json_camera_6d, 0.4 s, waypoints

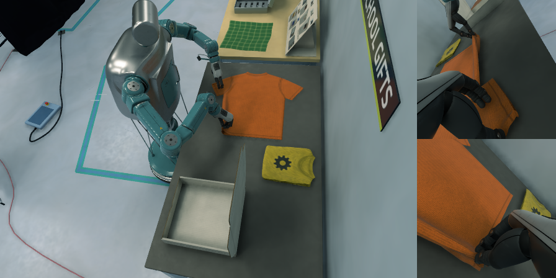R 86 -73 1476, -4 53 85, 98 20 -7, 0, tips 15 39 125, 22 51 126, 6 50 126. L 60 -342 1705, 14 57 81, -30 -75 59, 50, tips 15 -14 124, 21 -79 125, 4 -79 125. Base. Camera 1230, -13 -56 -82
{"right": {"position": [0.086, -0.073, 1.476], "rotation": [0.208, -0.823, 0.528, 0.977, 0.199, -0.075], "gripper": 0.000, "thumb": [0.015, 0.039, 0.125], "index": [0.022, 0.051, 0.126], "middle": [0.006, 0.050, 0.126]}, "left": {"position": [0.060, -0.342, 1.705], "rotation": [-0.944, 0.323, -0.065, -0.298, -0.753, 0.587], "gripper": 0.050, "thumb": [0.015, -0.014, 0.124], "index": [0.021, -0.079, 0.125], "middle": [0.004, -0.079, 0.125]}, "base": [0.000, 0.000, 0.000]}

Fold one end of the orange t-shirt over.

{"right": {"position": [0.086, -0.073, 1.476], "rotation": [0.208, -0.823, 0.528, 0.977, 0.199, -0.075], "gripper": 0.000, "thumb": [0.019, 0.075, 0.108], "index": [0.018, 0.028, 0.114], "middle": [0.005, 0.037, 0.119]}, "left": {"position": [0.061, -0.338, 1.710], "rotation": [-0.944, 0.325, -0.065, -0.299, -0.753, 0.586], "gripper": 0.048, "thumb": [0.015, -0.016, 0.124], "index": [0.021, -0.077, 0.125], "middle": [0.004, -0.077, 0.125]}, "base": [0.000, 0.000, 0.000]}
